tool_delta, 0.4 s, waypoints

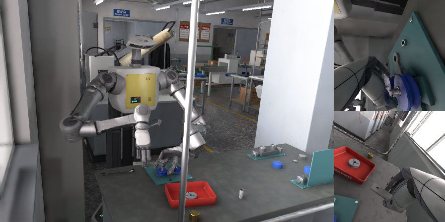R -75 550 1145, 0 100 0, 11 0 -99, 17, tips 16 32 134, 26 65 135, 7 65 136, -11 46 60. L 6 648 1265, -42 64 -64, 86 4 -51, 43, tips 12 -10 134, 16 -91 135, 7 -47 79, -11 -43 70. Camera 678, 1 25 97, 100 -4 0

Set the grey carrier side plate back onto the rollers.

R500500500501500500486t505521494i498490498m499489495r500499501 L469502471501500501499t500500500i500499500m500500501r500500500
